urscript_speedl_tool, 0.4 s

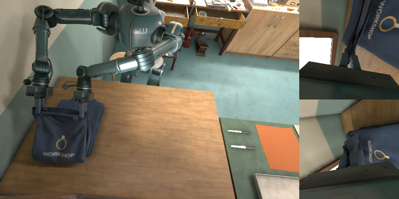R -498 645 322, -7 60 -80, 5 80 60, 7. L -291 652 310, -6 61 -79, 5 79 61, 8. Base. Camera 1663, 6 84 54, 100 -7 0

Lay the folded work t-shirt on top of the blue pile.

speedl(in_tool([0.002, 0.100, -0.021, -0.15, -0.03, 0.00]), a=5) # right
rq_move(244) # right
speedl(in_tool([0.000, 0.100, -0.022, -0.15, -0.01, 0.01]), a=5) # left
rq_move(243) # left
set_base([0.000, 0.000, 0.000])
